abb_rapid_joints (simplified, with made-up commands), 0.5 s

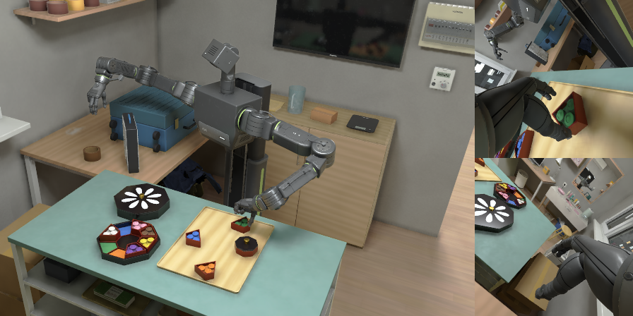R joints 123 87 -98 106 102 -77 -5, 452 -400 302, 1 0 -100, 91 42 0, 70, tips 13 -2 105, 20 80 105, 5 81 106, -8 34 55, -18 33 50. L joints 102 103 -122 109 132 -69 -111, 310 374 60, 16 -20 -97, 14 97 -18, 65, tips 13 0 105, 20 -78 106, 5 -78 105, -9 -34 56, -18 -33 50. Torso joints 696. Base. Camera 1449 1347 1143, -65 -59 -48, -69 72 6
T_ROB_R: MoveAbsJ [123.0,87.3,-97.6,105.5,101.8,-76.7,-4.9], v10, fine, tool0;
T_ROB_R: g_MoveTo 70.0;
T_ROB_R: Set_thumb [12.6,-2.1,104.5];
T_ROB_R: Set_index [20.0,80.2,105.4];
T_ROB_R: Set_middle [5.5,80.7,105.6];
T_ROB_R: Set_ring [-8.0,33.8,55.5];
T_ROB_R: Set_little [-18.2,33.1,49.9];
T_ROB_L: MoveAbsJ [101.8,103.1,-121.8,109.5,131.7,-68.8,-110.6], v10, fine, tool0;
T_ROB_L: g_MoveTo 65.2;
T_ROB_L: Set_thumb [12.7,-0.4,104.6];
T_ROB_L: Set_index [19.8,-78.4,105.6];
T_ROB_L: Set_middle [5.0,-78.1,105.3];
T_ROB_L: Set_ring [-8.6,-33.6,55.7];
T_ROB_L: Set_little [-17.8,-32.8,50.0];
Set_torso [696.4];
Set_base [0.0,0.0,0.0];

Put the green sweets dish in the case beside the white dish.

T_ROB_R: g_MoveTo 69.8;
T_ROB_R: Set_thumb [12.3,-1.9,104.6];
T_ROB_R: Set_index [19.9,80.4,105.4];
T_ROB_R: Set_middle [5.4,80.9,105.6];
T_ROB_R: Set_ring [-8.1,33.7,55.2];
T_ROB_R: Set_little [-18.1,33.1,50.0];
T_ROB_L: MoveAbsJ [99.8,100.4,-126.3,107.1,133.5,-64.1,-115.7], v60, fine, tool0;
T_ROB_L: g_MoveTo 53.4;
T_ROB_L: Set_thumb [12.7,-8.4,104.6];
T_ROB_L: Set_index [19.8,-71.4,105.6];
T_ROB_L: Set_middle [5.0,-70.1,105.3];
T_ROB_L: Set_ring [-8.7,-34.0,55.4];
T_ROB_L: Set_little [-18.1,-32.9,49.3];
Set_base [0.0,0.1,0.0];
